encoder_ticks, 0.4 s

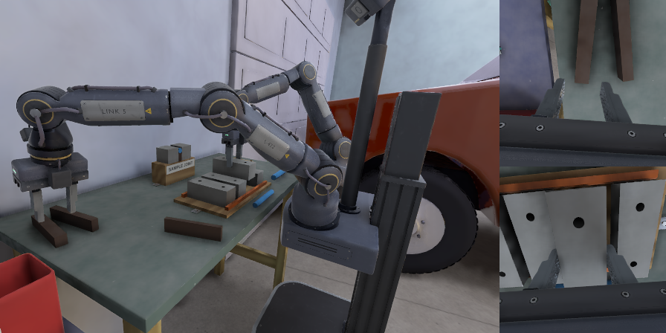R joints -44 43 8 84 -19 71 60, 377 118 932, -1 -1 -100, 0 -100 1, 56. L joints 40 46 -4 34 -4 80 -53, 519 635 904, 18 -3 -98, -15 -99 0, 46. Torso joints 424. Base. Camera -52 894 1167, 41 -87 -27, -89 -44 7
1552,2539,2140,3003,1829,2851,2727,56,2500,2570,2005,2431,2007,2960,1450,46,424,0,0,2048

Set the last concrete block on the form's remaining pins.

1554,2554,2133,3030,1820,2805,2734,45,2500,2570,2005,2433,2007,2959,1450,46,424,0,0,2048
